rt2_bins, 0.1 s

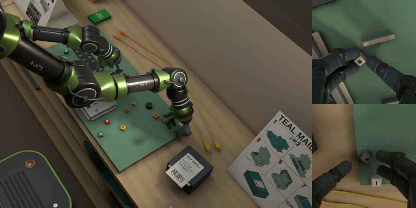R 596 -372 56, 0 0 -100, -4 100 0, 33, tips 0 -25 145, 12 24 147, -12 25 147. L 531 -16 38, 0 0 -100, 93 -36 0, 8, tips 0 12 146, 12 -14 147, -12 -13 146. Base. Camera -6 -851 1215, 42 42 -80, 80 -60 10

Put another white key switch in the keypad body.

0 128 128 128 128 128 128 189 128 128 128 128 128 128 128 128 128 128 128 134 128 128 128 255 128 128 128 128 128 128 128 128 128 128 128 128
